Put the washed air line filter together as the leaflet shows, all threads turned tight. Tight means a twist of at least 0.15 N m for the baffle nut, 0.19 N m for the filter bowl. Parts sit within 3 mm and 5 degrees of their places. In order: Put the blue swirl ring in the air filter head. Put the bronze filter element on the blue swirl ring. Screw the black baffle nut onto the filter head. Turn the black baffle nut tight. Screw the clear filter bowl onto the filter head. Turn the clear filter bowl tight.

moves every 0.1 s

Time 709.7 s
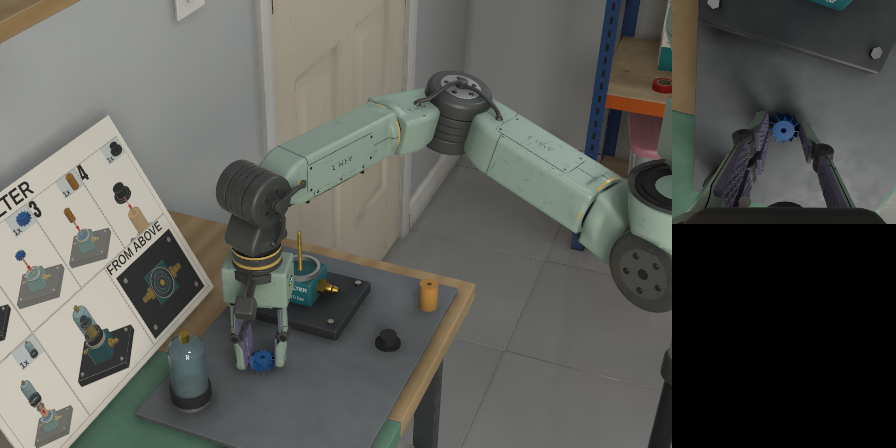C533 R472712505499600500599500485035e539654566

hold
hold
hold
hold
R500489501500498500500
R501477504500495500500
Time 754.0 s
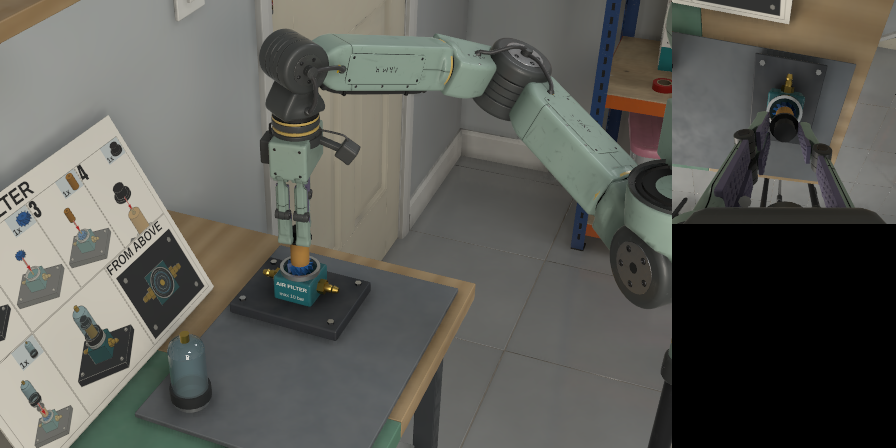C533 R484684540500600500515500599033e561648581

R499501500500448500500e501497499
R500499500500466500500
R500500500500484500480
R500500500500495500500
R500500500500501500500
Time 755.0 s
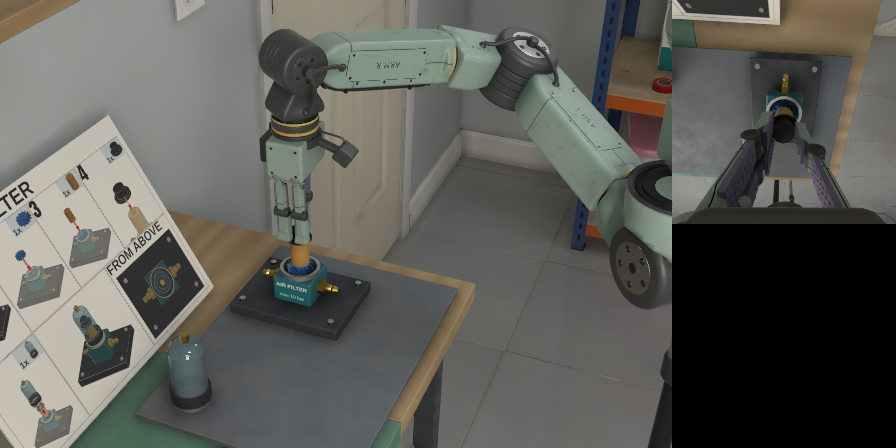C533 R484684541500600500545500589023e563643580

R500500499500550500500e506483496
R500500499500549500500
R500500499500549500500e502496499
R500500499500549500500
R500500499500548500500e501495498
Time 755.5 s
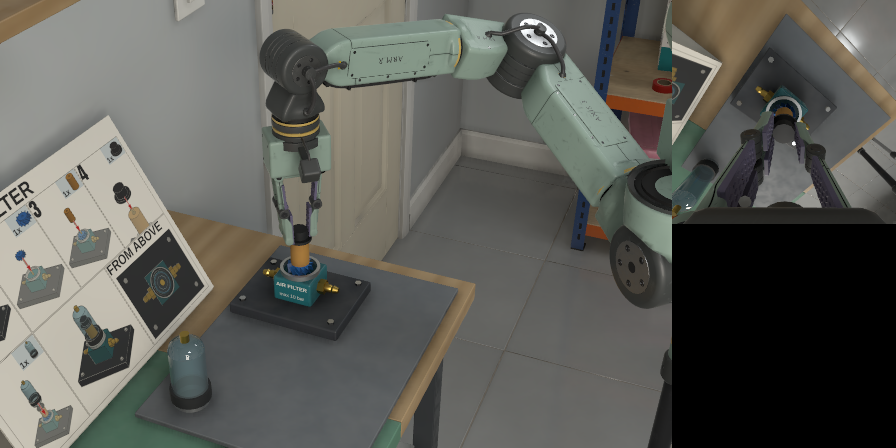C533 R484684541500600500598500518023e565638578

R500500499500544500500e499503501
R500500499500540500500
R499500499500534500500
R499501500500529500500e498502500
R500501500500526500500e497509503
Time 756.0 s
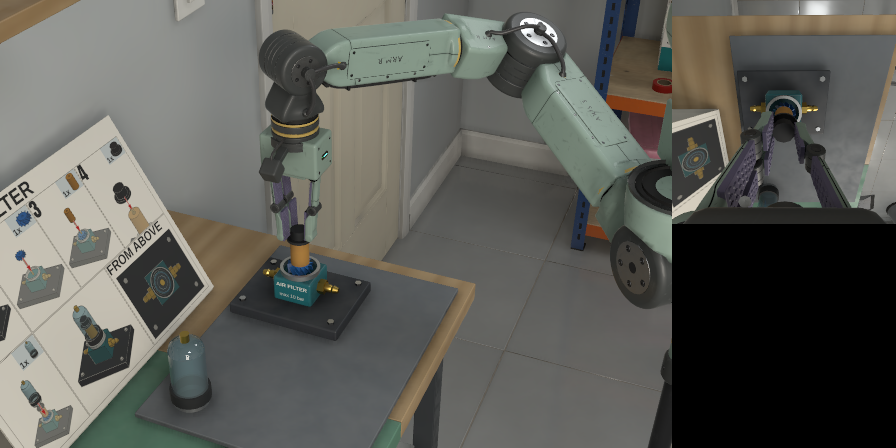C533 R484684540500600500589500455023e565637578

R500501500500522500500
R500501500500513500500
hold
hold
R500501500500501500510
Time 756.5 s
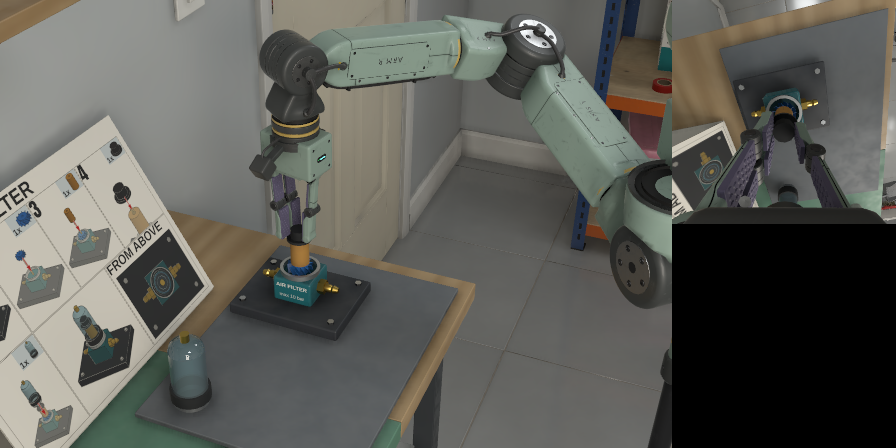C533 R484684540500600500581500441023e565638578

hold
hold
hold
hold
hold
R496499494500495500537
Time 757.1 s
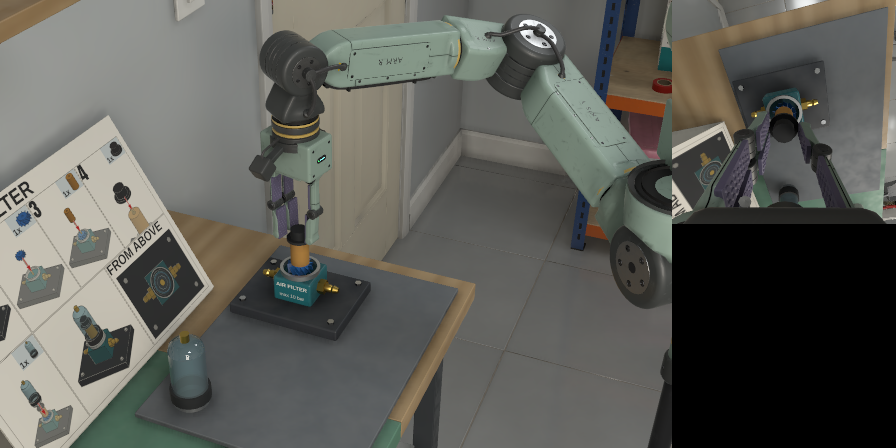C533 R484684540500600500581500441033e565638578

R490498486500490500500
R484497476500485500500
R480496469500482500500
R476495463500481500500
R475495462500481500500
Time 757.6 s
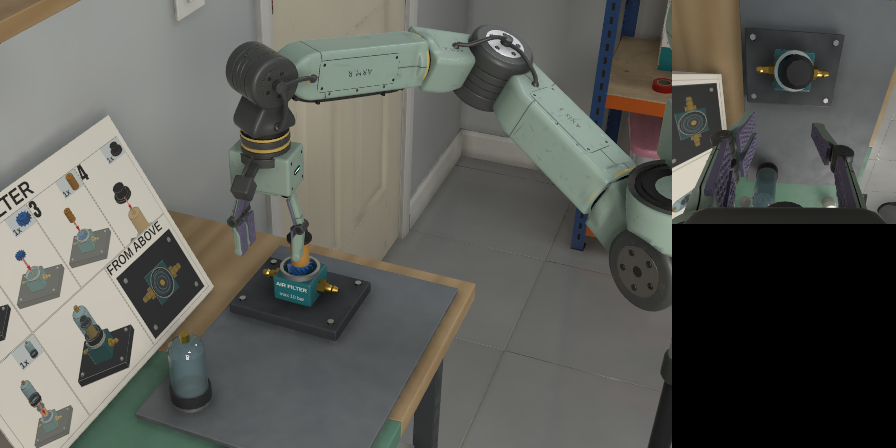C533 R474682525500600500595500469068e552639571

R474495460500480500500
R474495460500480501500
R474496460500481501500
R474496460500481501500
R474497461500481501500
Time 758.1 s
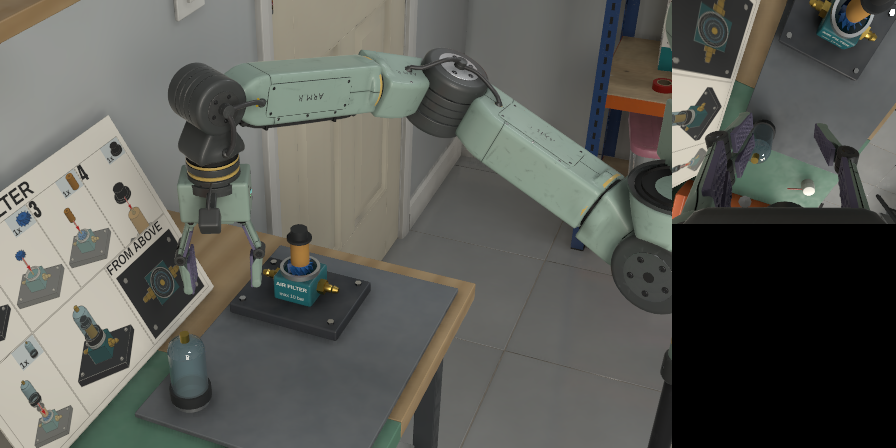C533 R460680503500600500600500505070e534640554

R475498461500481501500
R478501466500481501500
R482503474500481501500
R488506483500484501500
R493509491500488501500
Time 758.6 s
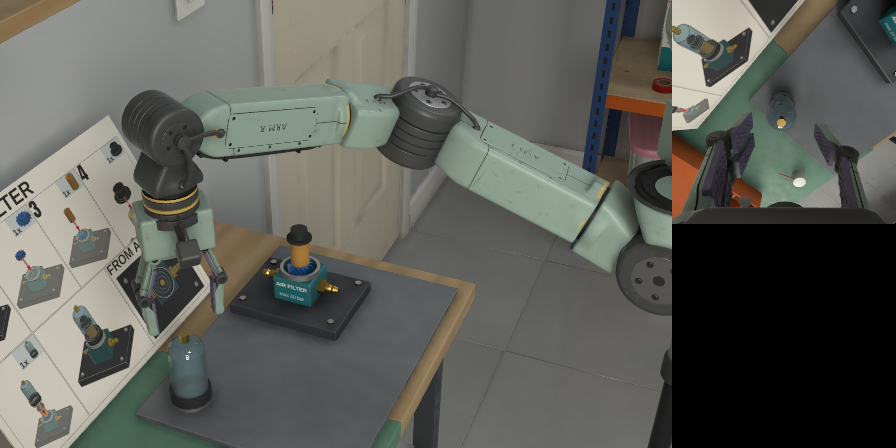C533 R451682489500600500593500537070e524643537

R497506497500493500500
hold
R500500500
hold
R500502500
R500511500
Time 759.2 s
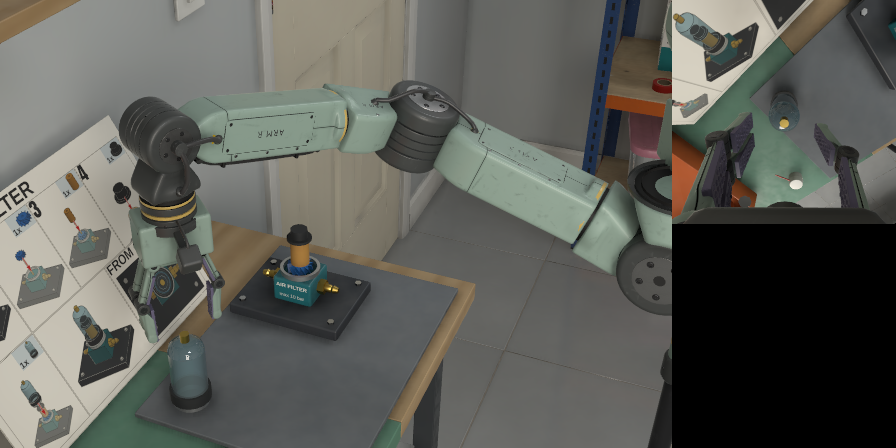C533 R450683488500600500591500541070e523644536

R500521501
R500532501
R500538500
R500536500
R500529500499500500486
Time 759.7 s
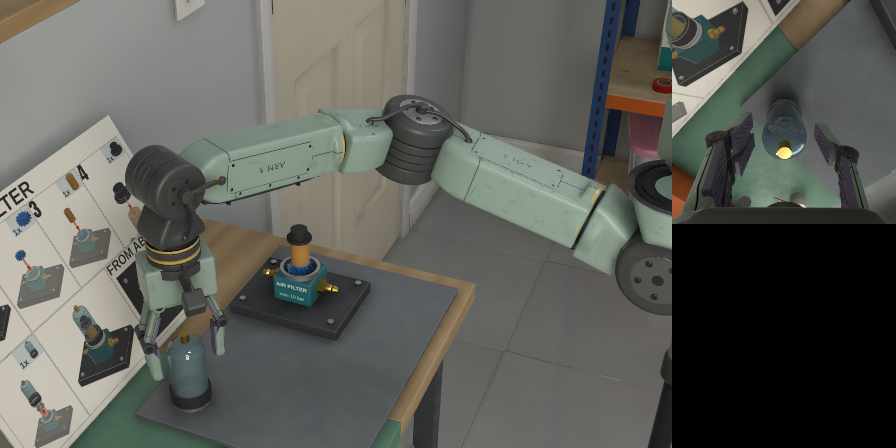C533 R450699488500600500591499541070e522652540

R500518500
R501510500
R500504500
hold
hold
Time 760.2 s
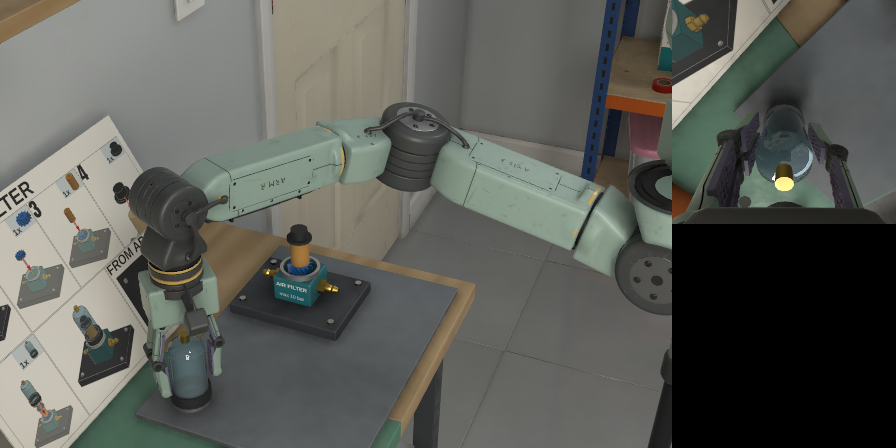C533 R450705488500600500591500541056e522654542

R500500500500500500479
hold
hold
hold
hold
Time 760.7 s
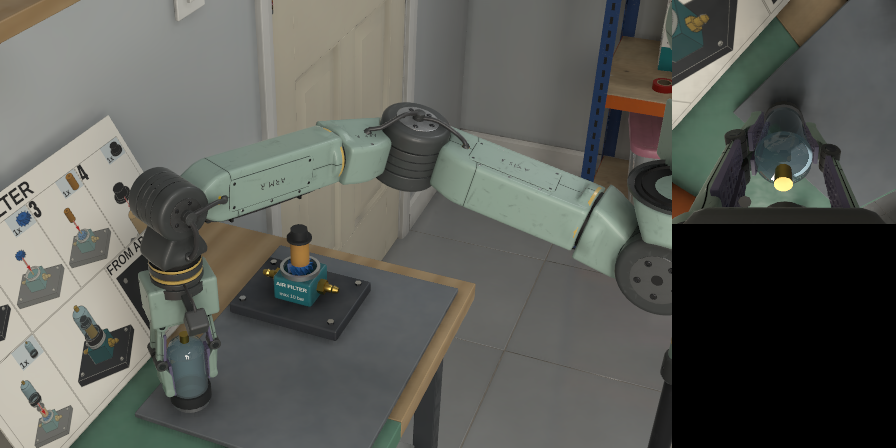C533 R450705488500600500591500541045e522654542

hold
hold
hold
R503496505500495500500
R507492511500490500500
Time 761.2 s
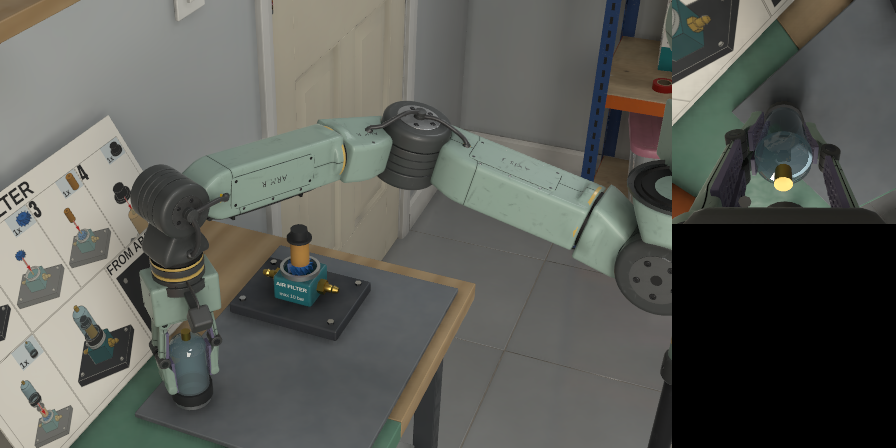C533 R451704490500600500589500545045e523654543

R512486517500485500500
R515482523500482500500
R518479528500481500500
R519478529500481499500
R520477530500480499500
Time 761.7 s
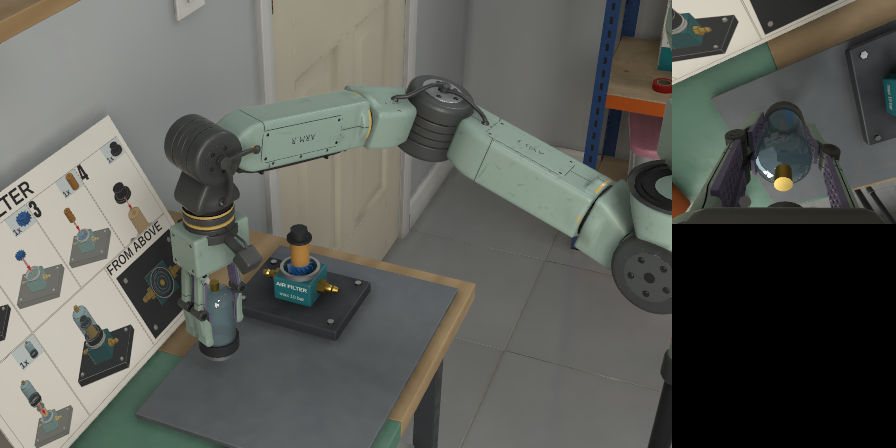C533 R460694503500600500569501573045e531650555

R521477531501480499500
R520477530500481500500
R519478530500481500500
R520478531500481499500
R520477531501481499500
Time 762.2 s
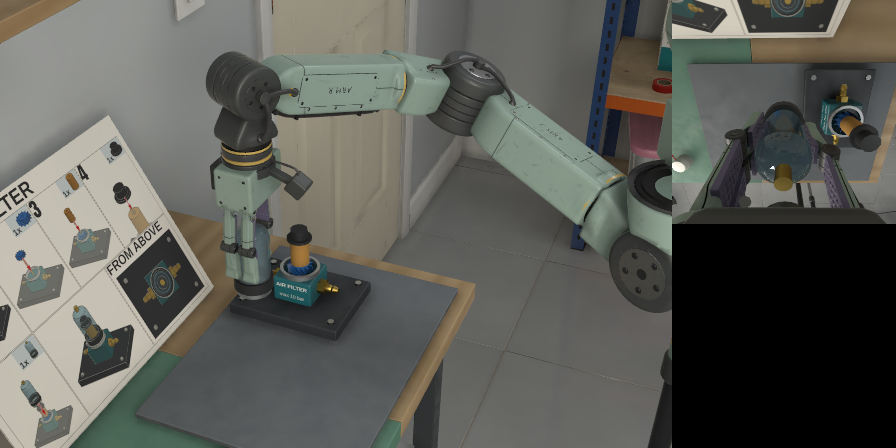C533 R471681520500600499538501593045e543647567

R520477530501480499500
R520477530500480499500e525484513
R520477530500480499500e527482512
R519479529500481500500e523490512
R516485525500481500500
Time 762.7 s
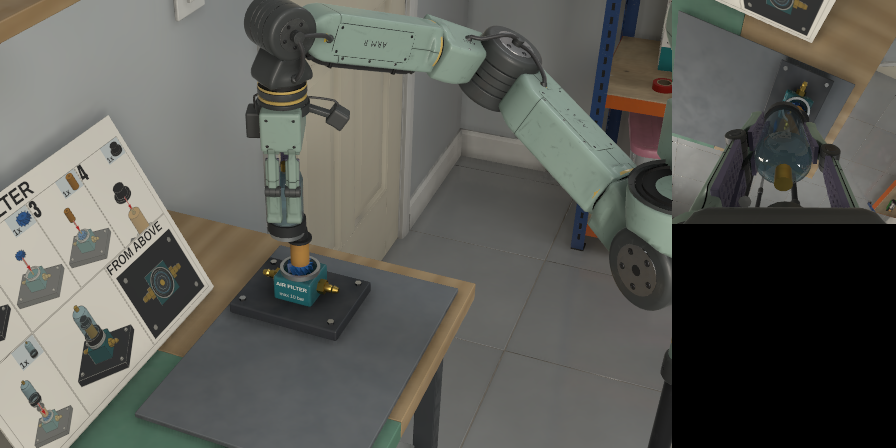C533 R482669536499600499502501600045e556641574

R513492520500481499500
R508502512501484499500
R503509505501488500500
R500507501500493500500
hold
